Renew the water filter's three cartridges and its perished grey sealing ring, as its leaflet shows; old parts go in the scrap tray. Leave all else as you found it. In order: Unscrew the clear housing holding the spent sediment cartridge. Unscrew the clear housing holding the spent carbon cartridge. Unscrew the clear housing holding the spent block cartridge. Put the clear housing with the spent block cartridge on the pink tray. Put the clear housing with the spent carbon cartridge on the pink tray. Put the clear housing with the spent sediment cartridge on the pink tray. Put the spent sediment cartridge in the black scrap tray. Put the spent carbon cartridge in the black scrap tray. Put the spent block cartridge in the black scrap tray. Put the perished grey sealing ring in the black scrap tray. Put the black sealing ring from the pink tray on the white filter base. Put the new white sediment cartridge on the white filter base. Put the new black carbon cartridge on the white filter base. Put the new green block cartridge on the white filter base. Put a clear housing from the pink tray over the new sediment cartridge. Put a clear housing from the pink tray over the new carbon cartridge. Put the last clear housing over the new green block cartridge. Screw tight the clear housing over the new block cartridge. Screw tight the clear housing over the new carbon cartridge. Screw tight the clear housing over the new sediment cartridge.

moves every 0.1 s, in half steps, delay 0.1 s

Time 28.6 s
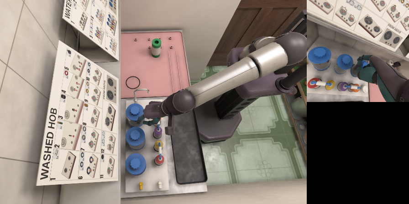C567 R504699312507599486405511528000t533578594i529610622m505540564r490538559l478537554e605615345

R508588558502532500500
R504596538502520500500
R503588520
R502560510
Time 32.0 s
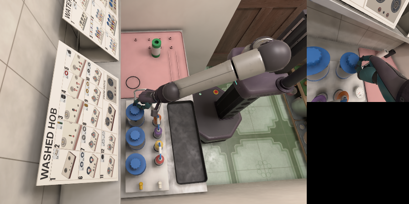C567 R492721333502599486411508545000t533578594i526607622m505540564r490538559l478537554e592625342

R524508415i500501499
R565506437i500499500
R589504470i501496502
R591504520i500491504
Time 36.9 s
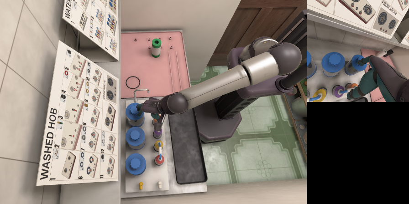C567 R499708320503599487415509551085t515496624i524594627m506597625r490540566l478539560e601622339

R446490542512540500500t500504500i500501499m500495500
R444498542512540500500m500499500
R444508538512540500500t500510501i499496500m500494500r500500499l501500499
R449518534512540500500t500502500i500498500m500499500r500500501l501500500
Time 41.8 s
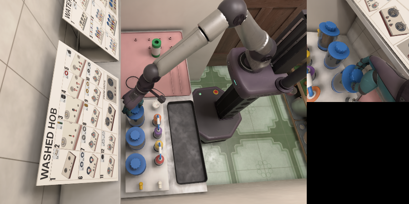C567 R482716331500600500420500440040t514518624i524573626m506574626r490542556l478542551e570620387

R534450503497520520500
R534428503497530520500
R524406503495538514500
R514394505496542510500
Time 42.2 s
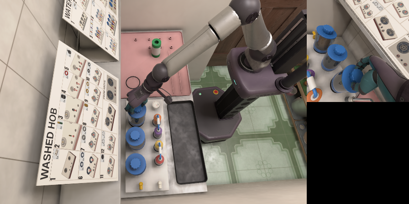C567 R486710332490600499415491448040t514518624i524572626m506574626r490542556l478542551e579612383

R506388504494544504500
R508388504494544502500
R528396509496540498500
R555410516498534498500t503528492i497485496r500501500
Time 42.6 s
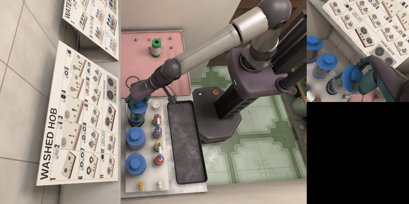C567 R488690332486599498404486474040t514518624i525572626m506574626r490542556l478542551e598604369

R589436528500524494500
R611462537500516494500
R618490551502508492500
R612512563502506492500
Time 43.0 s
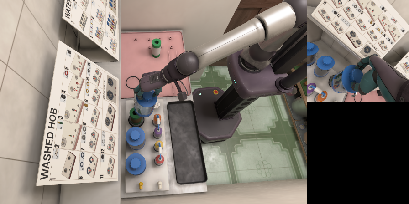C567 R500680335488599499402488487040t515518624i523573625m506573626r490543556l478542551e611599370

R593536580502504492500
R570554593500504492500
R546568602500504494500
R530574607500504494500
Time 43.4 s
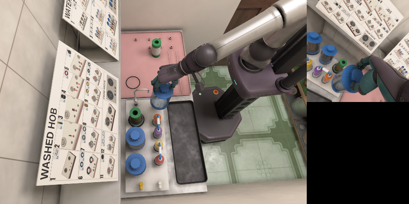C567 R518686349493600500401493491040t515518624i523572625m506573626r490543556l478542551e622594381

R518578607500504494500
R512578607500504494500
R508576604500504494500
R506574600
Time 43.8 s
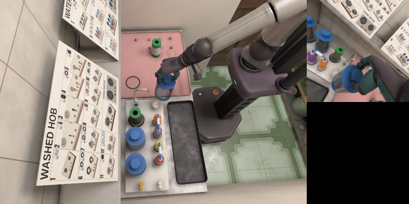C567 R520700367496600500400496493040t515518624i523572625m506573626r490543556l478542551e617595384

R504578594498502496500
R504584588498502496500
R503592570498502496500
R504596548
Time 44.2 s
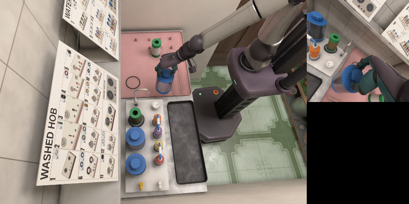C567 R521712381499600500400499494040t515518624i523572625m506573626r490543556l478542551e609596390

R503586524
R504568510
R504542504
hold
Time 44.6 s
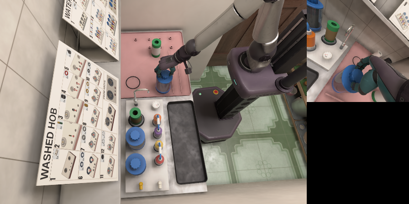C567 R521729387500600499400500494040t515518624i523572625m506573626r490543556l478542551e593602396

R502504502
hold
hold
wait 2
R502500500
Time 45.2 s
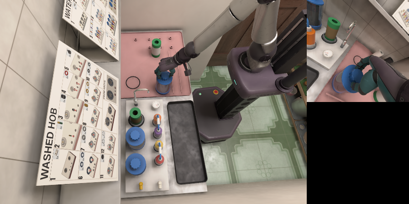C567 R521730387500600499400500494040t515518624i523572625m506573625r490543556l478542551e592602396

hold
hold
R502500502t501529493
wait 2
Rt501521496i499490498m501489497
R502494502t500506499i500497499m500497499
R502472502t500499500i500502500m500501500
R502446498500502500500t500497500i500504500m499504500
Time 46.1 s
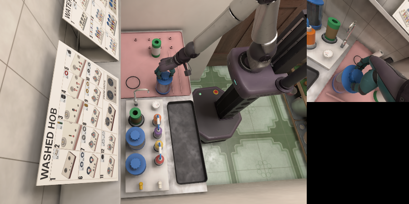C567 R521730387500600500400500494042t515516624i524573625m506574626r490543556l478542551e593602396

R499430482500504500500t500496500i499505500m500505500
R498428460500506500500t500484499i500517500m500518499r500500503l500499501
R494438442500508500500t500487500i500515500m501515500r500498506l501498505
R493452430500512500500t501491500m501510500r500496505l501497505
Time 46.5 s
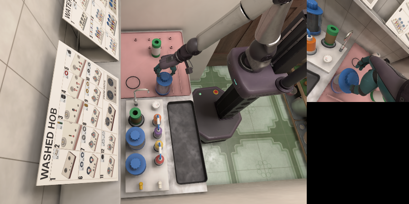C567 R521720383500600500400500497063t514507624i524585626m506585625r490543557l478541551e601599392

R493464426500512500500t501499500r500498505l501498505
R493474422500514500500t500501500r500501503l500499504e532510407
R490472406500516500500r500501503l500501503e532518405
R485470389500518500500r500500502l500500502
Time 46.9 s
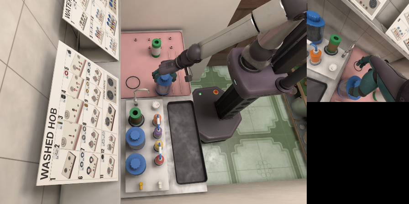C567 R519714370500600499400500505073t515503624i524591625m506591625r490541564l478539558e608599375

R473470375500520500500
R463476370502522500500r500499501
R451486372500522502500
R441494375500522502500
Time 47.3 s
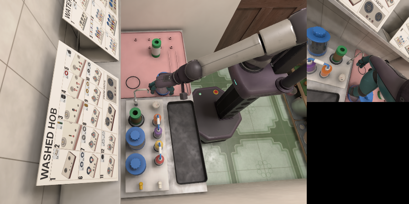C567 R514709349500600500401500517073t515503624i524591625m506591625r490540565l478539559e613604358

R431500381500522500500
R425504385500522500500
R421506389500522500500
R420508391500520502500
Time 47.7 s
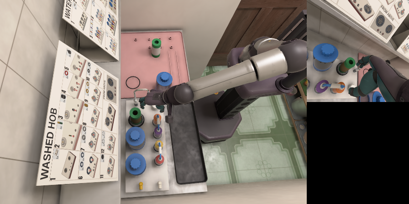C567 R500709326500600500405500531073t515503624i524591625m506591625r490540566l478539559e606621338

R422508391498520502500
R426508391498520500500
R440508403498516500500
R455508420500512500500
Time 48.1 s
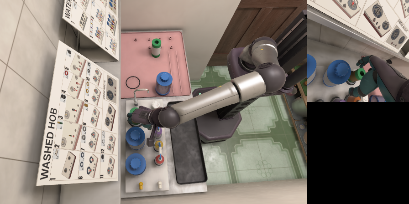C567 R488711309500600500409500541073t515503624i524591625m507591625r490540566l478539559e597634331

R476506449
R491502476498504502500
hold
hold
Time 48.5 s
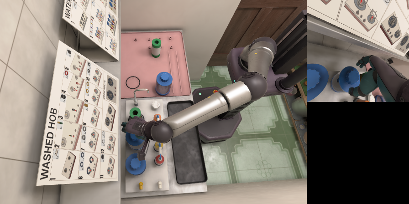C567 R484712300500600500411500545073t515503624i524591625m506591625r490540566l478539559e589646329

hold
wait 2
R500496502
R500494502
hold
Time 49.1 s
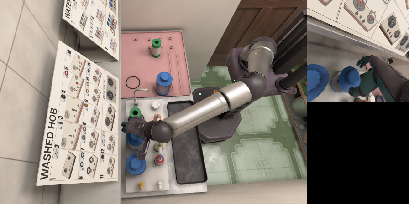C567 R484712300500600499411500546073t515503624i524591625m506591625r490540566l478539559e589646329

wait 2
R502508504t500505500i500495500m500495500
R502520504
R504530504t500505500i500495500m500495500
R504528502t500505500i500495500m500495500
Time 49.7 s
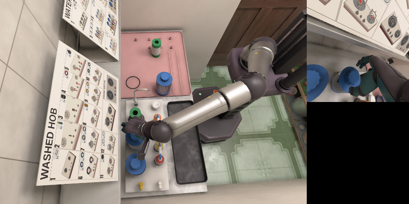C567 R484714300500600499411500546065t515507624i524586625m506587626r490540566l478539559e589647329

R504522502t500505500i500495500m500495500
R502516502t500505500i500495500m500495500
Rt500504500i500495500m500495500
R502504502500500500500t500504500i500495500m500495500
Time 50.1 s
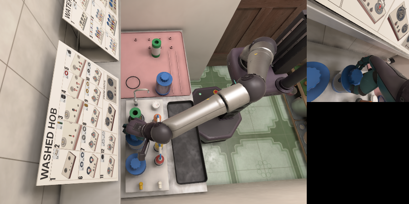C567 R484718300500600500411500545055t515512624i524581625m506582626r490540566l478539559e589648328

Rt500504500i500495500m500494500
Rt500504500i500495500m500494500
Rt500504500i500495500m500494500
Rt500499500i500495500m500499500
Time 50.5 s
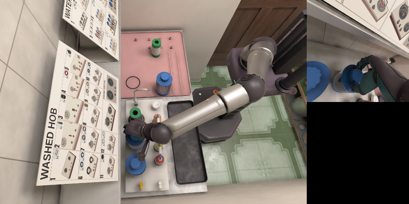C567 R484718300500600500411500546044t515516624i524574626m506575626r490540566l478539559e589648328

Rt500505500i500498500m500497499
R502500502500492500500t501517497i499494498m500492497r500500498l501501498
R502500502500454500500t502528494i499489498m499487496r500500497
R502500504500412498500t502529492i499487497m499486495l501501497
R502500504500382498500t502529492i499486497m500485495r500500497
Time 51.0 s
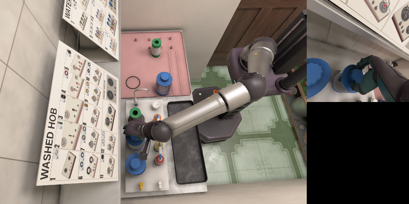C567 R484719300500600500405500533041t515518624i524573625m506574625r490540564l479540557e589646329

R504500504500374500500m500485495r500500497l500500498
R504502504498374502500i498486497l500500498
R504502502498376502500r500500497l500500498
R504500502498376500500
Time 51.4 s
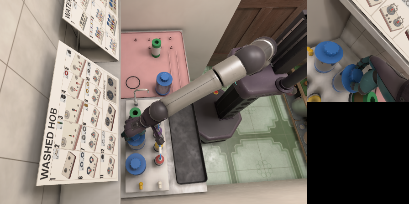C567 R484719300501600501408501462040t517518624i524573625m506574625r490540561l479540555e582630346

R504500502498372500500t500528493m500485496r500501497l500501498
R502498504496388500500
R500494506496428500500
R500490506t500529492r499501499l500501498
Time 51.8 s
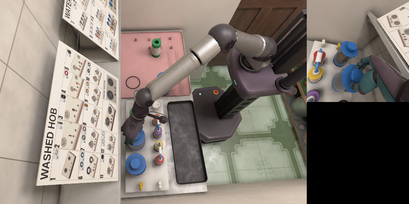C567 R484718300500600501453501412040t516518624i523573625m506573625r490541558l479541553e564633371

R502486504
R502484504
R502486504r500501499
hold
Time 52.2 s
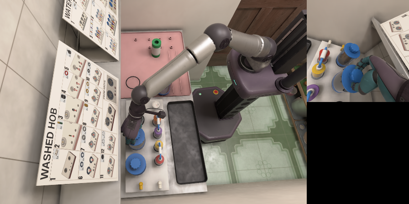C567 R484717300500600500461500408040t514518624i524573625m506574626r490542557l478542551e561636374

R502492502
R502494502
hold
R504496502
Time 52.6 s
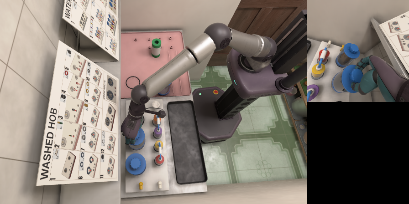C567 R484716300500600500461500408040t514518624i524573625m506574626r490542556l478542551e561636374

R512488502498504506500
R524474503497508514500
R532450505497520520500
R534426505497530522500
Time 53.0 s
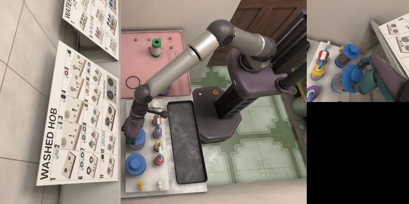C567 R486714300496600499458498409040t514518624i524573625m506574626r490542556l478542551e563633375

R526406505495538516500
R516394505496542510500
R506390504494544504500
R504388506494544502500
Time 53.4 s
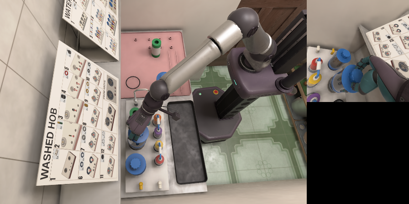C567 R489697301487599499437491423040t514518624i524573625m506574626r490542556l478542551e579616371

R509394530496536500500
R515402563498528498500
R522418597500518498500e559450536
R525430615500510496500e554452554
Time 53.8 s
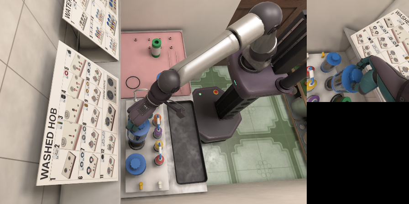C567 R491680309487599499424490436040t514518624i524573625m506574626r490542556l478542551e591607372

R529440623
R531446623500500496500t503529492i498486497r500501500
R533448625500500496500
R533450627
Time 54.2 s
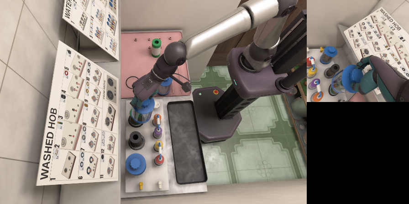C567 R496671330489599500422491438040t514518624i524573625m506574626r490543556l478542551e600600383

R533456627502502496500
R531466629502502496500
R529482631500504494500
R527498633
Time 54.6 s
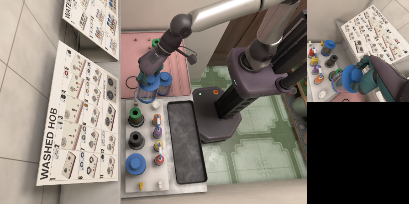C567 R500665349491600500422493438040t514518624i524573625m506574626r490543556l478542551e607597390

R525516633500504496500
R523532631500504496500
R519546629
R517554627500504496500
